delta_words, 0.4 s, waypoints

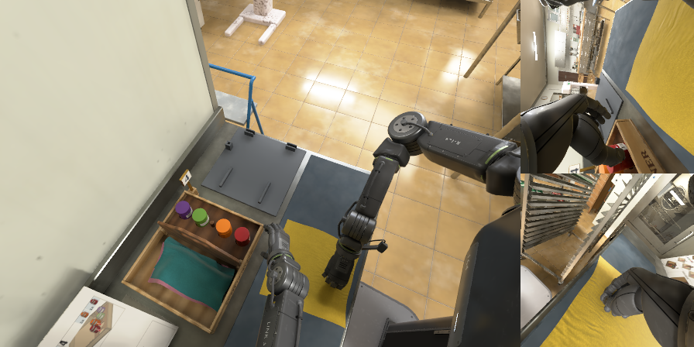R 198 837 151, 0 100 0, -43 0 -90, 0, tips 13 49 100, 17 51 105, 4 41 103, -11 43 102, -23 45 92. L -2 755 231, -51 82 26, -42 3 -91, 50, tips 12 -8 104, 18 -70 106, 3 -71 105, -11 -71 102, -23 -73 92. Base. Camera 857, -3 85 52, 100 3 0

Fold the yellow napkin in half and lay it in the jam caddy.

R up 4 tipaway 0 open 43t500461505i501517501m500525502r500523500l499524500 L right 0 close 1t500500500i500500500m500500500r500500500l500500500 B500500500
